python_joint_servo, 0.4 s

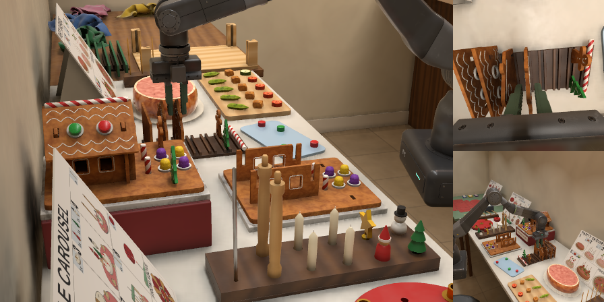R joints -2 56 53 0 71 76, 718 -42 108, 0 1 -100, -96 -28 0, 20. Torso joints 435. Base. Camera 562 1266 580, 3 -91 -40, -100 -3 0
arm.servo_j([-0.032, 0.980, 0.917, 0.007, 1.243, 1.318])
arm.gripper.move(0.020)
torso.move(0.435)
base.move(0.000, 0.000, 0.000)

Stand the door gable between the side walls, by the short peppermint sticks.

arm.servo_j([-0.032, 0.977, 0.914, 0.007, 1.249, 1.318])
arm.gripper.move(0.007)
